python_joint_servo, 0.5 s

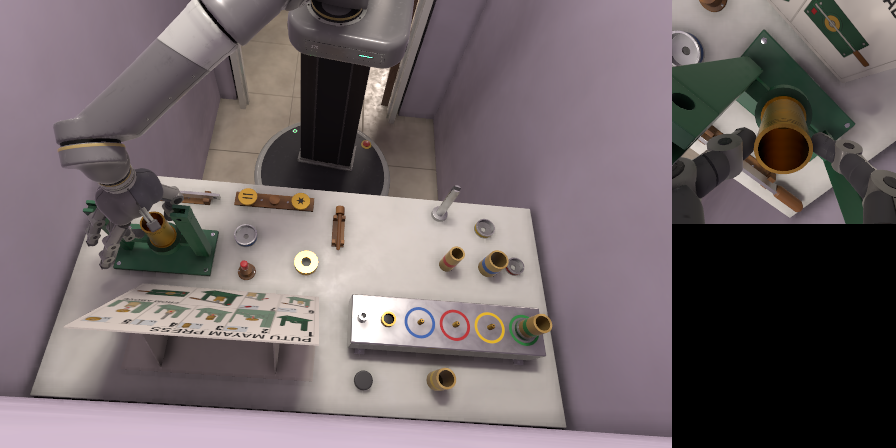R joints 1 55 -41 79 19 71 -26, 647 -287 966, 0 0 -100, 74 -67 0, 49, tips 0 -37 176, 30 116 164, 0 34 178, -30 116 164. Torso joints 828. Base. Camera 951 95 1771, -43 0 -90, -17 98 8
arm.servo_j([0.025, 0.962, -0.713, 1.373, 0.329, 1.236, -0.461])
arm.gripper.move(0.049)
arm.move_thumb(0.000, -0.037, 0.176)
arm.move_index(0.030, 0.116, 0.164)
arm.move_middle(0.000, 0.034, 0.178)
arm.move_ring(-0.030, 0.116, 0.164)
torso.move(0.828)
base.move(0.000, 0.000, 0.000)

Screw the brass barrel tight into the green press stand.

arm.servo_j([0.151, 0.893, -0.489, 1.372, 0.140, 1.161, -1.226])
arm.gripper.move(0.056)
arm.move_thumb(0.000, -0.040, 0.176)
arm.move_index(0.030, 0.122, 0.160)
arm.move_middle(0.000, 0.038, 0.178)
arm.move_ring(-0.030, 0.122, 0.160)
